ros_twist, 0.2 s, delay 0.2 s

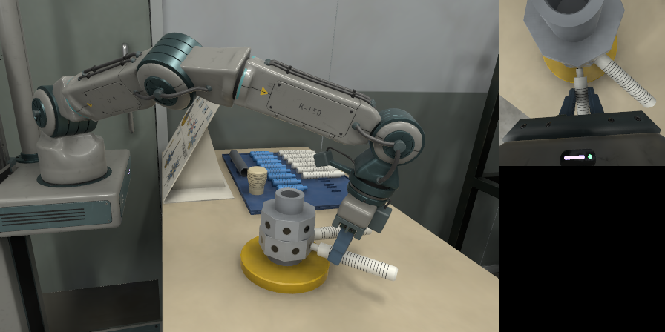R 560 -409 64, -17 17 -97, 71 71 0, 22. Base. Camera 273 -850 391, 25 91 -33, 97 -25 4

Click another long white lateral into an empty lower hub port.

twist: {linear: {x: -0.016, y: 0.015, z: 0.001}, angular: {x: 0.00, y: 0.00, z: 0.00}}
gripper: {position: 0.000}
cmd_vel: {linear: {x: 0.000, y: 0.000}, angular: {z: 0.00}}
